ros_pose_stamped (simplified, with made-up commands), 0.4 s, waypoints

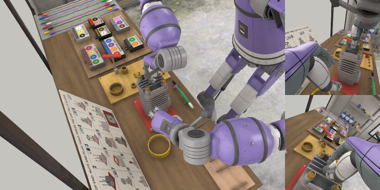R 460 0 221, 4 -7 -100, 0 -100 7, 13, tips 15 31 124, 24 60 125, 6 58 124, -10 43 55. L 488 179 213, -40 -48 -78, -64 76 -13, 49, tips 15 -15 124, 24 -78 126, 6 -79 125, -10 -41 66. Base. Camera 678 537 891, -18 -57 -80, -89 43 -11
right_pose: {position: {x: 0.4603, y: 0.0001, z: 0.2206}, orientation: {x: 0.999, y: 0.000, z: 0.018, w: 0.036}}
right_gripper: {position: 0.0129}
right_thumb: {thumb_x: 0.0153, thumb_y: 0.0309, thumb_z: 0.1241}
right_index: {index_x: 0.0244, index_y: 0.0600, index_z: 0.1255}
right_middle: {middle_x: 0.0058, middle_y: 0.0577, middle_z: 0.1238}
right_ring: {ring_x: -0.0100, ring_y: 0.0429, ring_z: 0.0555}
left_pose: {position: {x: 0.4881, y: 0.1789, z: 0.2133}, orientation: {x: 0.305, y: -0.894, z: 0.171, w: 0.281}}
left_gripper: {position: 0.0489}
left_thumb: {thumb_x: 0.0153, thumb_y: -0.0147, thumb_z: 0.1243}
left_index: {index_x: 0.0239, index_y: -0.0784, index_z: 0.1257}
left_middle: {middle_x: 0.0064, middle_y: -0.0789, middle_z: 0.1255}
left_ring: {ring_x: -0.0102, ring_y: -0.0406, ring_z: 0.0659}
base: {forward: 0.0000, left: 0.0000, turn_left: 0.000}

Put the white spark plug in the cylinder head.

right_pose: {position: {x: 0.4592, y: -0.0013, z: 0.2209}, orientation: {x: 0.999, y: 0.023, z: 0.013, w: 0.037}}
right_gripper: {position: 0.0166}
right_thumb: {thumb_x: 0.0152, thumb_y: 0.0288, thumb_z: 0.1245}
right_index: {index_x: 0.0241, index_y: 0.0625, index_z: 0.1255}
right_middle: {middle_x: 0.0053, middle_y: 0.0601, middle_z: 0.1239}
right_ring: {ring_x: -0.0100, ring_y: 0.0427, ring_z: 0.0559}
left_pose: {position: {x: 0.4877, y: 0.1784, z: 0.2134}, orientation: {x: 0.305, y: -0.894, z: 0.171, w: 0.281}}
left_gripper: {position: 0.0488}
left_thumb: {thumb_x: 0.0153, thumb_y: -0.0142, thumb_z: 0.1243}
left_middle: {middle_x: 0.0064, middle_y: -0.0789, middle_z: 0.1256}
left_ring: {ring_x: -0.0102, ring_y: -0.0408, ring_z: 0.0653}
base: {forward: -0.0002, left: -0.0001, turn_left: 0.000}
